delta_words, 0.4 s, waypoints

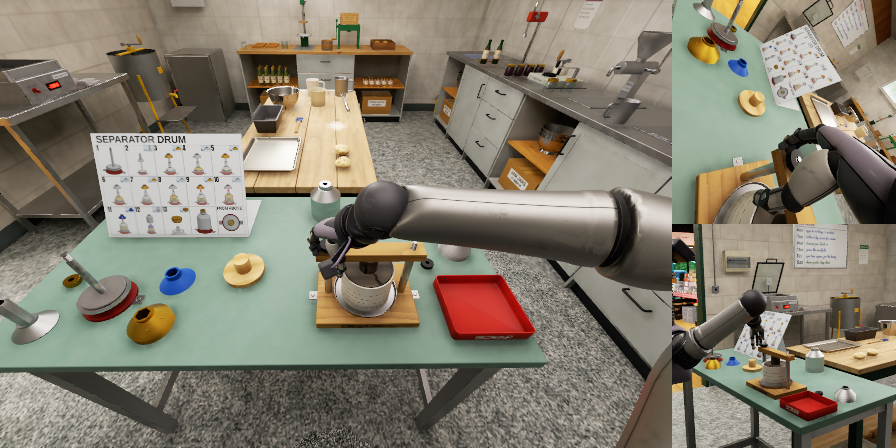R -12 368 310, 0 100 0, -61 0 79, 58, tips 13 5 104, 20 73 105, 7 79 106, -8 34 55. Base. Camera 554, 0 67 75, 100 -1 0

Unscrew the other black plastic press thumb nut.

R right 39 away 27 cw 1 close 5t500500500i500501500m498490499r500500500 B500500500
